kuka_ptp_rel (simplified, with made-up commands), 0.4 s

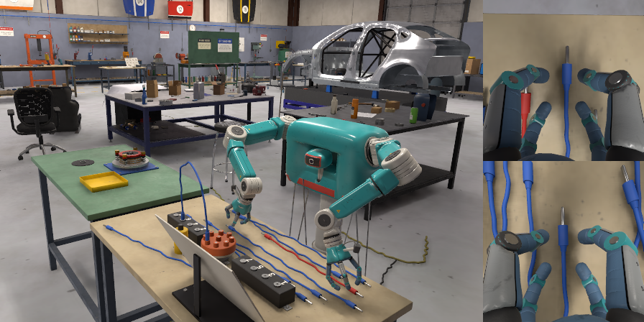R joints 88 22 -102 82 87 -91 -54, 444 -150 63, -1 -50 -86, -68 64 -37, 48, tips 0 -30 123, 30 0 123, 0 31 123, -31 0 124. L joints 85 65 -114 98 73 -73 -79, 451 465 65, 1 51 -86, 70 62 37, 47, tips 0 30 123, 30 0 123, 0 -31 123, -30 0 123. Torso joints 488. Base. Camera 1433 1184 803, -58 -76 -28, -80 60 2

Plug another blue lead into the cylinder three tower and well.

R: PTP_REL {A1 -0.46, A2 -0.61, A3 -0.42, A4 -0.87, A5 -0.26, A6 -0.19, A7 -1.13}
R: GRIP(47.5)
L: PTP_REL {A1 -0.60, A2 -1.02, A3 -0.28, A4 -1.04, A5 -0.39, A6 -0.21, A7 -0.66}
L: GRIP(47.1)
